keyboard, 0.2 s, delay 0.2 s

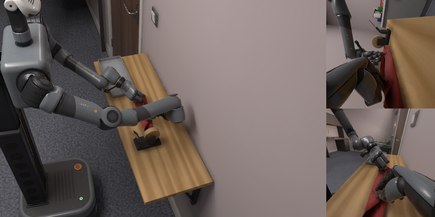R 18 1347 1146, -54 84 -1, -19 -11 98, 0, tips 16 38 125, 24 51 125, 6 50 125, -14 42 56. L -16 1354 1268, 74 66 11, -39 30 87, 0, tips 23 -43 81, 23 -47 124, 6 -44 75, -13 -41 67. Base. Camera 2254, 6 74 67, 100 -7 0

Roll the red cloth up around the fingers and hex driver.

R> d4 r4 w1 z35 thumb 0 -6 0 index 1 6 -1 middle 0 5 0 ring 0 0 2 L> d4 f1 w2 k5 e1 j3
